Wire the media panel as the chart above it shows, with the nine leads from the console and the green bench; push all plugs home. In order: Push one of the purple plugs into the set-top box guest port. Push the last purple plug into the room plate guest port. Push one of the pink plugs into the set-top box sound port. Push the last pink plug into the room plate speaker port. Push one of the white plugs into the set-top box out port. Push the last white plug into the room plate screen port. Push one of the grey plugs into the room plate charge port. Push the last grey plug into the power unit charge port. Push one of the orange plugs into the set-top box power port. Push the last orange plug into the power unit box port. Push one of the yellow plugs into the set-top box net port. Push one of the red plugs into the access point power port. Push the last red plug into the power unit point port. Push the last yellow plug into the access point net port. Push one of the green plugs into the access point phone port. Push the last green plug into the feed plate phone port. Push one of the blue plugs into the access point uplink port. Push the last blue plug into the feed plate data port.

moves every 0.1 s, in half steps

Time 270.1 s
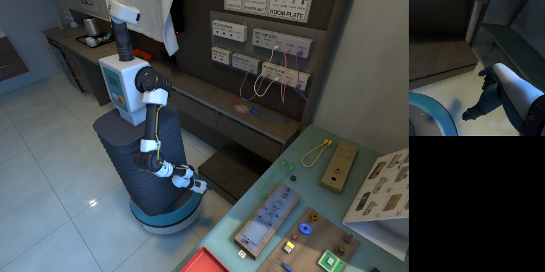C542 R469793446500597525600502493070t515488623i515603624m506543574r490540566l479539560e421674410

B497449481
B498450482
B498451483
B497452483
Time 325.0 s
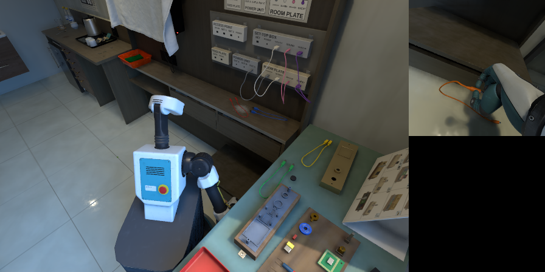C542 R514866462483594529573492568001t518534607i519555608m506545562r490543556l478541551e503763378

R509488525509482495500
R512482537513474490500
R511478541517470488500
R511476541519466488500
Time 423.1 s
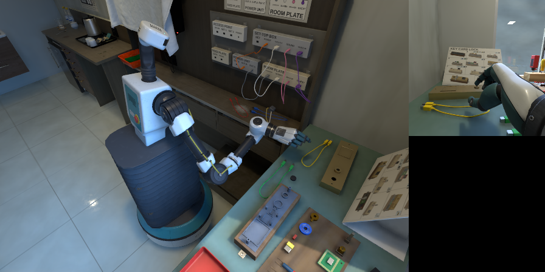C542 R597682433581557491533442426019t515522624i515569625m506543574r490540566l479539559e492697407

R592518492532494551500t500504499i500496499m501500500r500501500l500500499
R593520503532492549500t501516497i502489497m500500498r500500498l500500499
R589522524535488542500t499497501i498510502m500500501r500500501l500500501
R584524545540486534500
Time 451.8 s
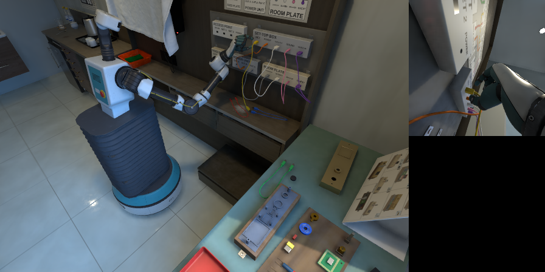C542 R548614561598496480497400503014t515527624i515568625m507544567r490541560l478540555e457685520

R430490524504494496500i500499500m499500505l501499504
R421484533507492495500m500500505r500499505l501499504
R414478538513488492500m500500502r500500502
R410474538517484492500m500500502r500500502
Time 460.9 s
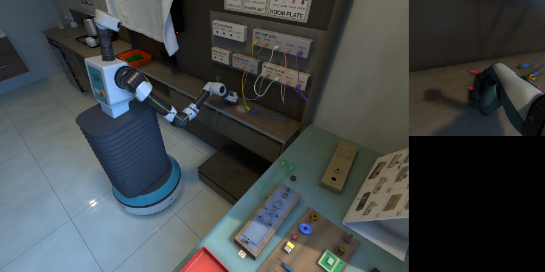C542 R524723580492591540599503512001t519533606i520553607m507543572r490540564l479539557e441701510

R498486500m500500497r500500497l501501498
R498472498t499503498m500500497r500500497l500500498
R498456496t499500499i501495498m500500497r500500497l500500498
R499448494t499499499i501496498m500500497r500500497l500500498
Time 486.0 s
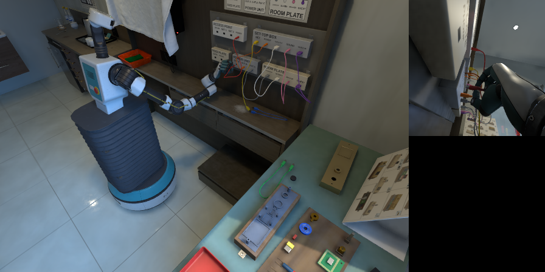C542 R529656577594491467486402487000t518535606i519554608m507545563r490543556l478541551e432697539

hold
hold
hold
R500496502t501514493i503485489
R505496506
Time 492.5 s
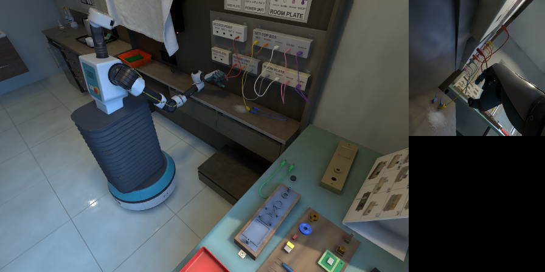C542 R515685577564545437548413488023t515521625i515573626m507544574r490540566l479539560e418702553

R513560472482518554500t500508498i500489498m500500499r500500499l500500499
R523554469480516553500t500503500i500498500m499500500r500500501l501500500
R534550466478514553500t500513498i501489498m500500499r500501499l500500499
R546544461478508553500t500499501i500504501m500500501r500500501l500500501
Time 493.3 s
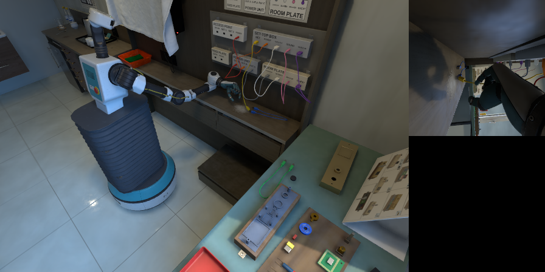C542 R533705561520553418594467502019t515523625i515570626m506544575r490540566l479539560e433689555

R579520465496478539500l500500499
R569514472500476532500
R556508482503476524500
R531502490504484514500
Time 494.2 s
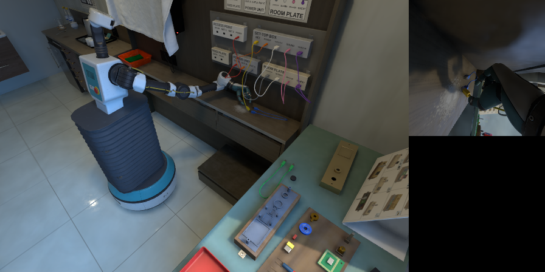C542 R548709556521558421598489518019t515523625i515571626m506544575r490540566l478539559e443678554

R500508480502500498500
R501514472
R503514472
R503512477
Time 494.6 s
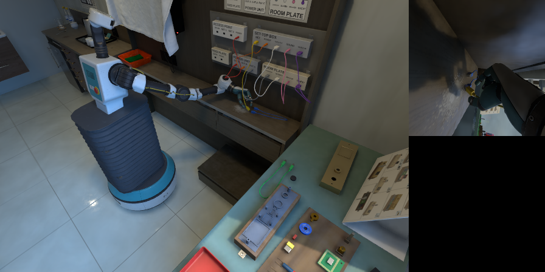C542 R549713551521558421598488518019t515523625i515571626m506544575r490540566l478539559e443680551

R500508484
hold
R496496496
hold
hold
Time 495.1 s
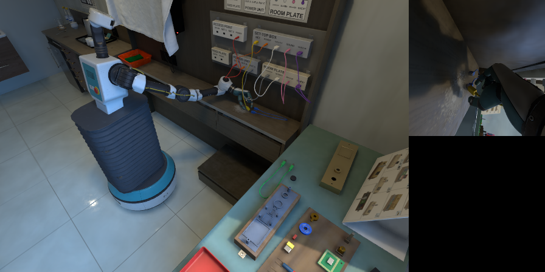C542 R549714550521558421598488518019t515523625i515571626m506544575r490540566l478539559e443680550

hold
Rt500507500i500494500
hold
Rt500507500i500494500
Rt499506500i500494500
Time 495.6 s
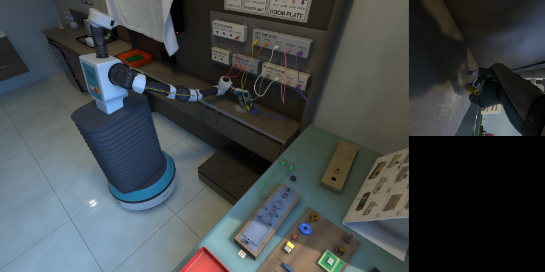C542 R549714550521558421598488518009t515530625i515564626m506544575r490540566l478539559e443680550

Rt500506500i501494500
Rt500506500i501493500
Rt500503499i500497499
Rt500506498i500494498m500500499r500500499
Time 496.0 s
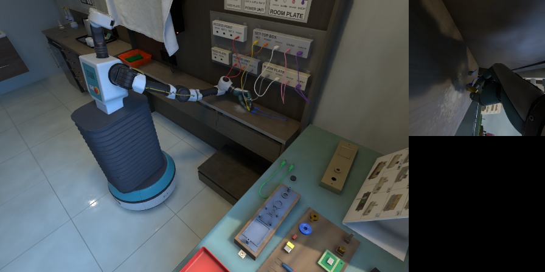C542 R549713550521558421598488518004t515534625i516560626m506544575r490540566l478539559e443680550

Rt501510496i502490496m500500497r500500497l501501498
Rt501512496i502488496
Rm500500497r500500497l501501497
R496490498m500500497r500500497
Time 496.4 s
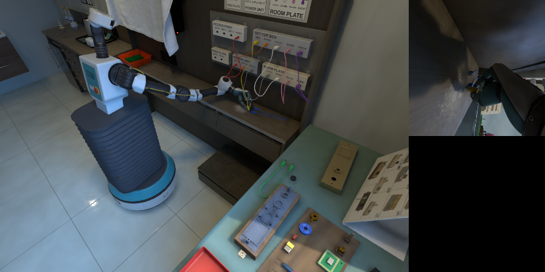C542 R549713550521558421598488518001t515536624i516558625m507544571r490540563l479540557e443680550

R496486498m500500497r500500497l500500498
R490482497m500500497r500500497l500500498
R480480498
R472482497m500500497r500500497l500501498
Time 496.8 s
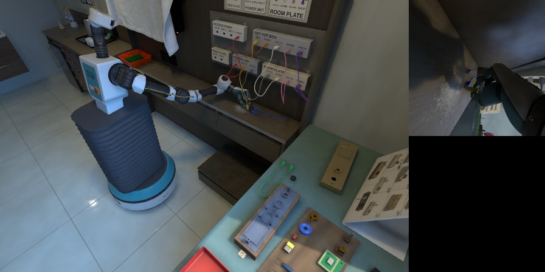C542 R548711549521558421598488518001t514536624i516558625m507544568r491540560l479540554e442683548

R472484499
R480490500m500500497r499501498l500501498
hold
Rm500500497r500501499l500501498
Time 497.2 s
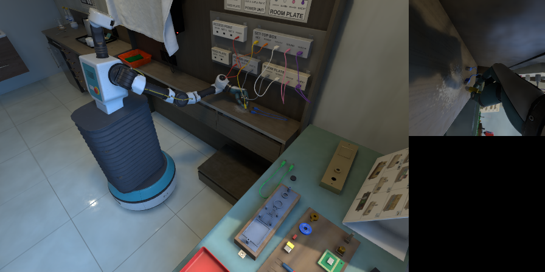C542 R544710549522558422598488518001t514536624i516558625m507545565r490540557l478541552e440687546

hold
Rm500501498r500502499
R487496495500494500500t502514495i502486495
R469496491500484500500t502515495
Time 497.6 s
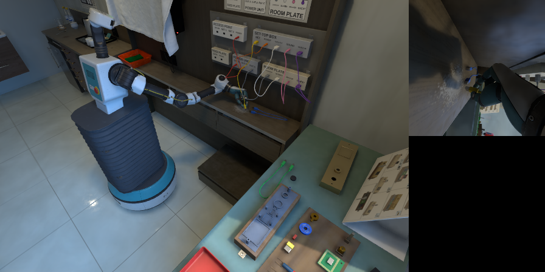C542 R543710549524558422597488521001t514536624i516558625m507545562r490542556l478542551e439688545

R452496487500474500500i502485495
R440496487500466500500
R434496487500464500500
R428496486502464498500
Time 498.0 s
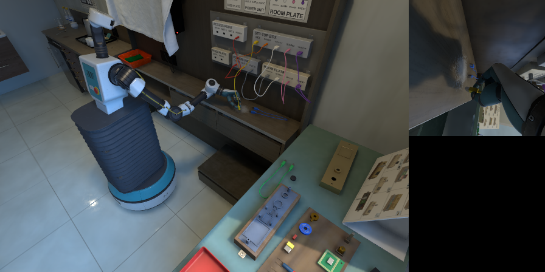C542 R532710547541558430590488543001t514536624i516558625m507545562r490542556l478542551e430701527

R424494485506464495500
R420488485513476488500
R420480489524492483500
R425472492534510476500
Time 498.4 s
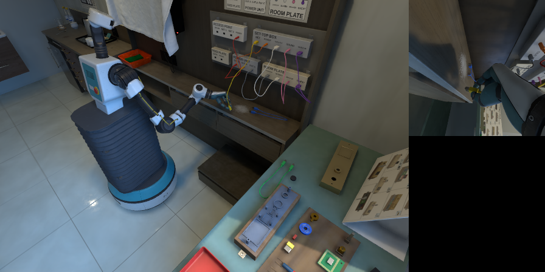C542 R516708545556561444581474552001t514536624i516558625m507545562r490542556l478542551e419705504

R431462494541520469500
R437452497544522465500
R441442497546520461500
R445434498546518459500
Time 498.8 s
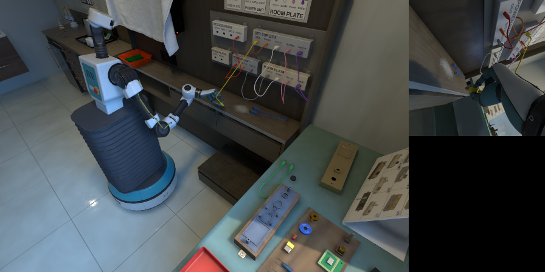C542 R504698544564562455576441528001t514536624i516558625m507545562r490542556l478542551e411707498

R447426498545514457500
R452420501543508455500
R452414505541506453500
R455404509539502451500
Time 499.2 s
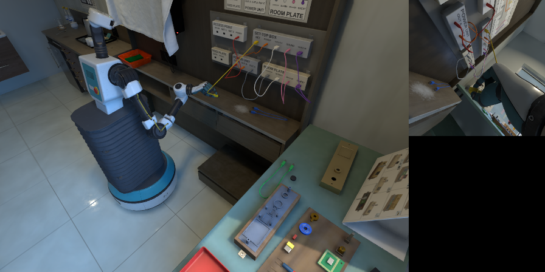C542 R496684545578553467557418505001t514536624i516558625m507545562r490542556l478542551e406709497

R457396515537498450500
R462388522532494448500
R469384530526492447500
R480382538516488450500
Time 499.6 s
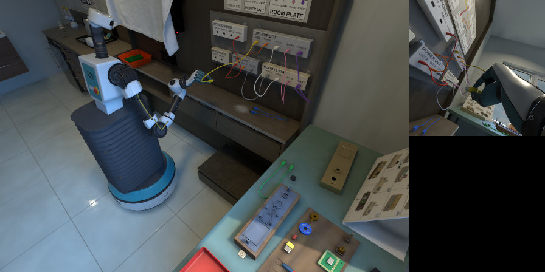C542 R489661550594528480526404486001t514536624i516558625m507545562r490542556l478542551e407710500

R491384545507488457500
R506388552498488464500
R521390560491488473500
R538396564484490482500
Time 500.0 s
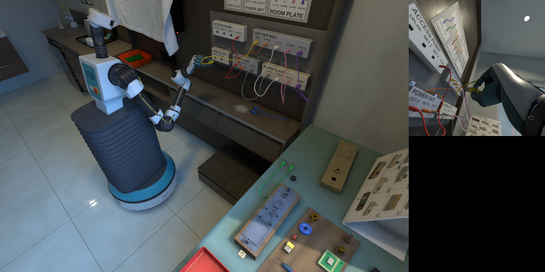C542 R491638561599504488502401487001t514536624i516558625m507545562r490542556l478542551e417708511

R552402567481490490500
R564412569477486497500
R570422570476482503500
R568438567481484506500
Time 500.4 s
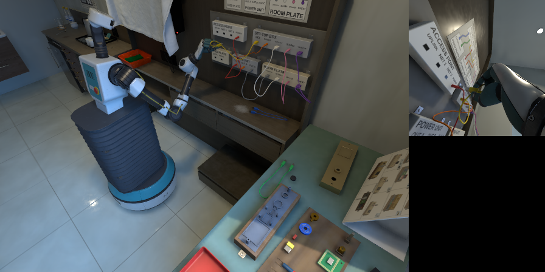C542 R506618577600500498500400503001t514536624i516558625m507545562r490542556l478542551e429701527

R561454561487486506500
R550474553491488505500
R535488538
R519496522
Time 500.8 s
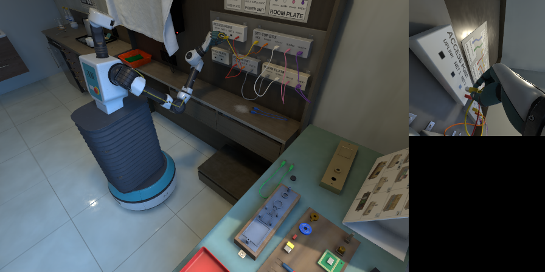C542 R515614587600503503503400509001t514536624i516558625m507545562r490542556l478542551e434695538

hold
hold
hold
hold
hold
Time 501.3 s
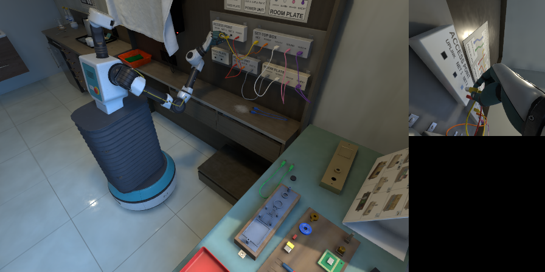C542 R516614587600503504503400509001t514536624i516558625m507545562r490542556l478542551e435694539

hold
R498496500
hold
hold
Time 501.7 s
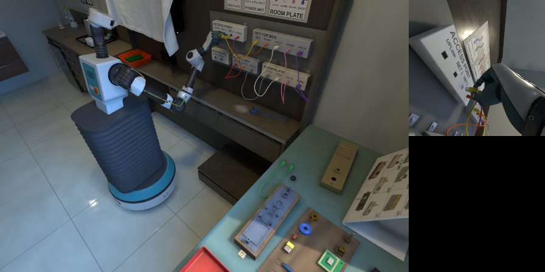C542 R516614587600503504503400509001t514536624i516558625m507545562r490542556l478542551e435694539

R498496502504498498500
R502496504508498497500
R505496506510496497500
R505496506510496497500
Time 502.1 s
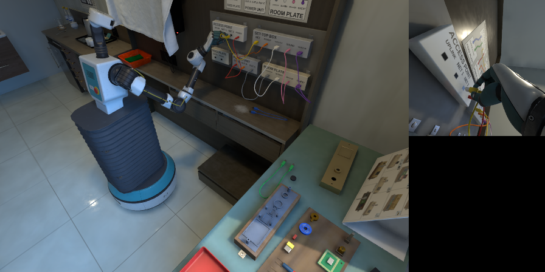C542 R517614588600501506501400504001t514536624i516558625m507545562r490542556l478542551e435694539

R500496504
hold
hold
hold
R498496500502502500500
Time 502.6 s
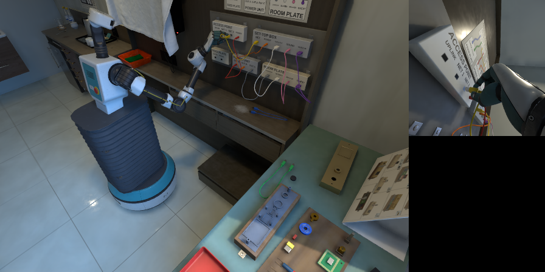C542 R518614589600500506500400502001t514536624i516558625m507545562r490542556l478542551e435693539

R498496502
R498496504
R498496504
R500496504
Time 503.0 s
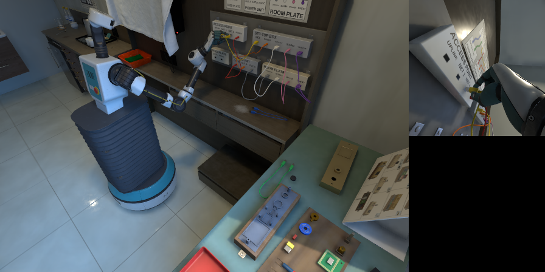C542 R518614589600500506500400501001t514536624i516558625m507545562r490542556l478542551e435693540

R502496504
hold
R500496502t503516495i503484494
R500496502
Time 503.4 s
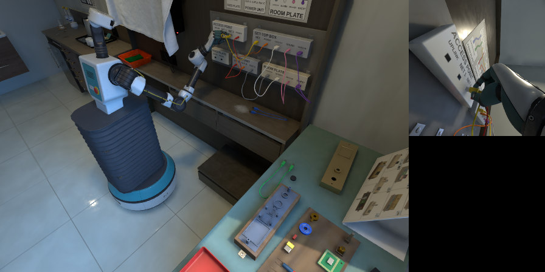C542 R519614590600500506500400501000t513536624i516558626m507545562r490542556l478542551e436693541

hold
hold
hold
Rt505525490i504475489m500499501l500499501
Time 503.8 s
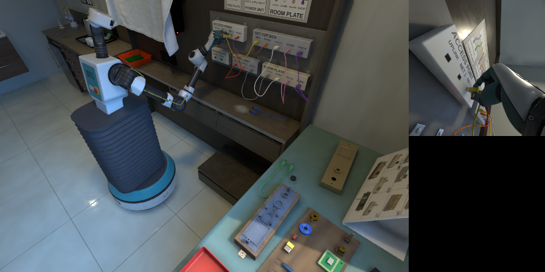C542 R519614590600500506500400501000t513537624i516558626m507545562r490542556l478542551e436693541

R498498502t507536482i507465480
R503500506t507537481i507464479
R507502509t507536480
R512504513t507536480i508463478l500501499
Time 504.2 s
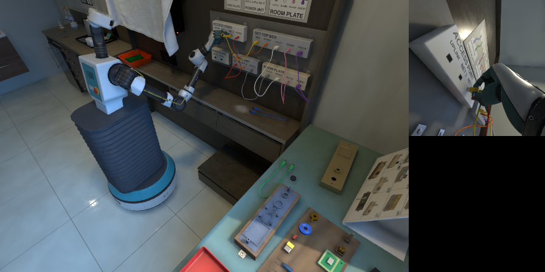C542 R519614591600500505500400501000t512538624i516558626m507544563r490542556l478541552e436692542

R516508516m500501500
R518510516
R520512516
R520512516
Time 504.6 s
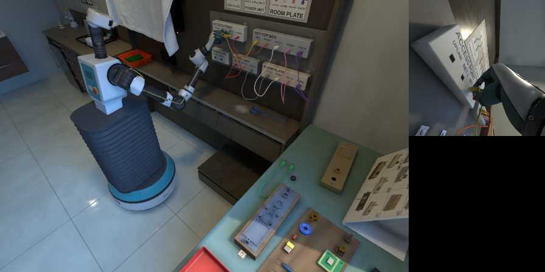C542 R520614592600499505499400500000t510541622i515560626m507545563r490543556l478542551e436692543

hold
hold
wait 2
R507502505500500502500t509528486i507464481m500499500l501499501
R498498500502500500500t507510496i504481492m500500502r500499502l500499501
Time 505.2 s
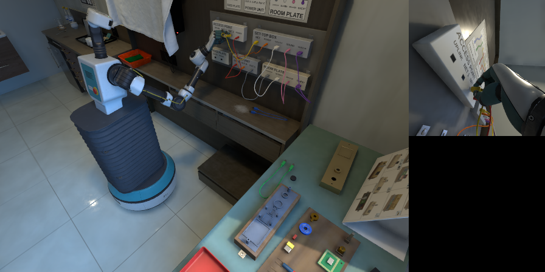C542 R520614592600499505499400500000t510542622i515561626m507545563r490543556l478542551e436692543

R498496500t505489501i500503498m499499506r500498507l501497505
R496496502t504482502i499511499m499499506r500498509l501498508
R484496504t504481502i498513500m500499505
R468494502t501487501m500500502r500500504
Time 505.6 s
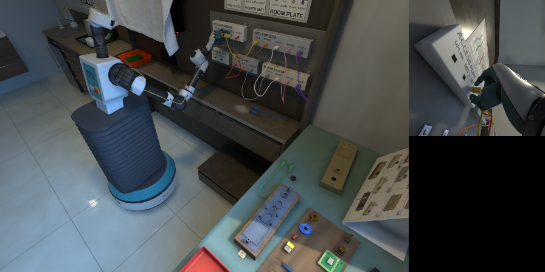C542 R520615592600499505499400499016t515525624i515570625m506544570r490540565l479539558e435692543

R451494508t500496500i499503500m500500502l500500501
R440496521i500499500m500500502
R430496536m500500502
R423498549m500500502
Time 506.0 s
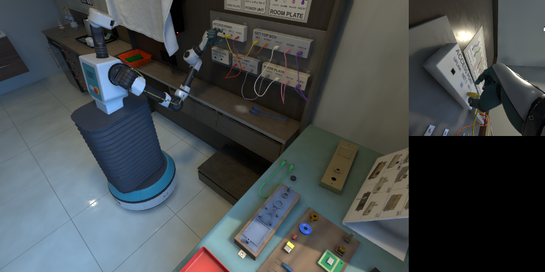C542 R508614596600499505499400499022t515521624i515572625m506544572r490540566l479539559e428697549

R422496553t500501500m500500502
R422496553m500500502
R431496546
R444496539
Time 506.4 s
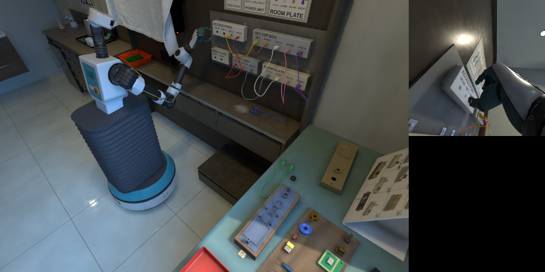C542 R495614606600499504499400499021t515522624i515572625m506544574r490540566l479539559e414699563

R468496522
hold
hold
hold
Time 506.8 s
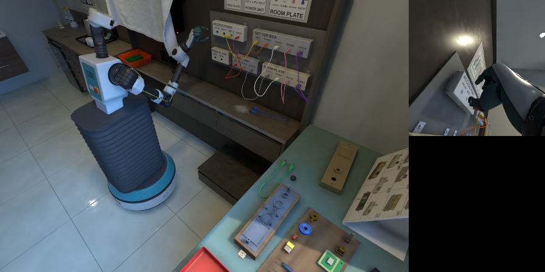C542 R489614610600499505499400499021t515522624i515572625m506544574r490540566l479539559e410699566

hold
Rt500499501i500502501m500500501
Rt499492502i501510502m499501512
Rt499480502i502521502m498510532
Rt500472499i505525499m498538546
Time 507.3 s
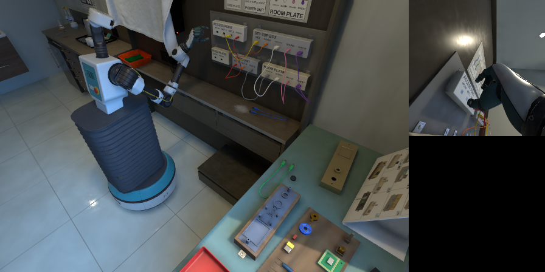C542 R489614610600499505499400499036t515513626i516584628m506544589r490540566l479539559e410699566

Rt501475497i504520497m500559536
Ri506512497m502546517
Rm502527502
Rt500498499m501510499
